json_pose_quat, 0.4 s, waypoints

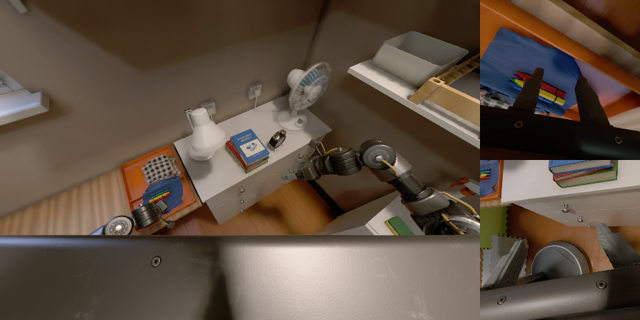R 433 -209 249, 23 60 -76, 69 -65 -30, 90. L 319 376 63, 33 20 -92, -72 69 -11, 42. Base. Head 0 58. Camera 119 0 844, 53 0 -85, 0 -100 0
{"right": {"position": [0.433, -0.209, 0.249], "rotation": [0.257, -0.881, -0.327, -0.228], "gripper": 0.090}, "left": {"position": [0.319, 0.376, 0.063], "rotation": [0.193, -0.396, 0.897, 0.027], "gripper": 0.042}, "base": [0.000, 0.000, 0.000], "head": [0.000, 1.014]}

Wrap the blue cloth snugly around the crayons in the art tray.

{"left": {"position": [0.315, 0.375, 0.053], "rotation": [0.225, -0.256, 0.938, 0.062]}}
